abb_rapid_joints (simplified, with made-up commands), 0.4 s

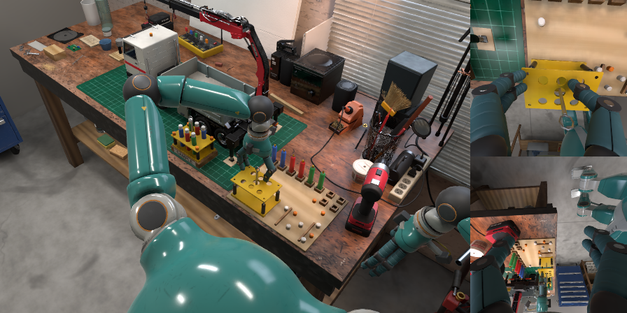R joints 117 100 -61 134 124 -78 -108, 360 -191 989, 4 33 -94, -99 12 0, 110, tips 0 -64 146, 12 63 147, -12 63 147. L joints 144 79 -108 116 -70 77 -38, 465 218 919, 1 1 -100, -12 -99 -2, 66, tips 0 40 146, 12 -43 147, -12 -43 147. Torso joints 367. Base. Camera -227 -184 1735, 60 41 -69, 57 -82 0
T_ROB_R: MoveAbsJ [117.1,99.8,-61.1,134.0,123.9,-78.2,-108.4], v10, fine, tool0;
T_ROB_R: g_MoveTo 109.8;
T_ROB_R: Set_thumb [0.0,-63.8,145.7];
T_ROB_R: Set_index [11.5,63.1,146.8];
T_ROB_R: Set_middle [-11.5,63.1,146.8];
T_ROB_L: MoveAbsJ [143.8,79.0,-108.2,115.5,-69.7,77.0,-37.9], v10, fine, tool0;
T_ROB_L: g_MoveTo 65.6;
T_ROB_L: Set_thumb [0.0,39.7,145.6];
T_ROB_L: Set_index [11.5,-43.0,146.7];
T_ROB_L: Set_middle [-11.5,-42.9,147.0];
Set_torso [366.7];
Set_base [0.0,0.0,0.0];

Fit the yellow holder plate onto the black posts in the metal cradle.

T_ROB_R: g_MoveTo 109.9;
T_ROB_R: Set_thumb [0.0,-64.0,145.7];
T_ROB_R: Set_index [11.5,62.6,147.2];
T_ROB_R: Set_middle [-11.5,62.6,147.2];
T_ROB_L: MoveAbsJ [143.2,78.9,-108.3,115.7,-70.1,76.4,-37.8], v20, fine, tool0;
T_ROB_L: g_MoveTo 50.7;
T_ROB_L: Set_thumb [0.0,28.8,144.0];
T_ROB_L: Set_index [11.5,-33.9,146.0];
T_ROB_L: Set_middle [-11.5,-33.8,146.0];
